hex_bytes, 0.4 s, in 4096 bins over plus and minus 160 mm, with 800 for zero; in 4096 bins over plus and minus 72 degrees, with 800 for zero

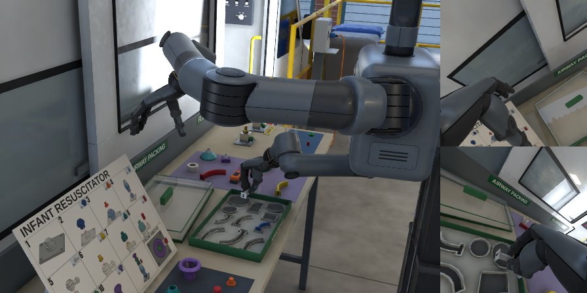R 114 708 1442, -8 99 8, -67 -11 73, 1, tips 17 37 123, 24 54 125, 6 54 124, -14 42 56. L -143 442 1235, 0 100 0, 97 0 -23, 96, tips 17 13 122, 29 -106 123, 6 -107 125, -18 -107 121. Camera 1624, 1 37 93, 100 -3 0

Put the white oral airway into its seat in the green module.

B675EE7F3801824749FFF800800800800800800800800800800800800800800800800800800000800800800800800800800800800800800800
